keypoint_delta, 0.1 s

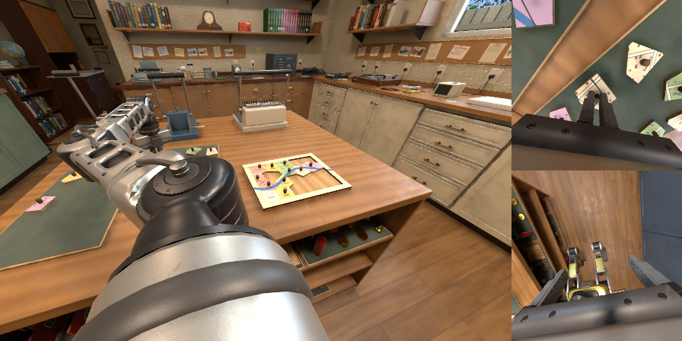R 300 72 -153, 0 100 0, 31 0 -95, 110. L -373 353 570, 0 100 0, 67 0 74, 10. Base. Head 72 35. Camera 403, 0 57 82, 100 0 0

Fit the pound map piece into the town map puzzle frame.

R500500500 L521482501494500494508500508
